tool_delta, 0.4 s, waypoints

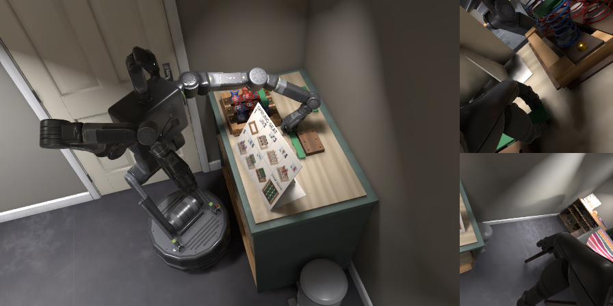R -256 1144 782, 0 100 0, 75 0 -66, 96, tips 15 -12 123, 21 106 124, 4 106 125, -13 107 122, -28 104 102. L 200 1570 1362, 0 100 0, 97 0 24, 29, tips 15 -26 124, 23 -70 125, 7 -70 125, -9 -40 64, -22 -40 57. Base. Camera 1607, -6 79 61, 100 8 0

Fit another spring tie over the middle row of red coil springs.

R500500500500500500500 L500488500500501500485t501491498i499505499m499506498r500500496l501500497 B500500500
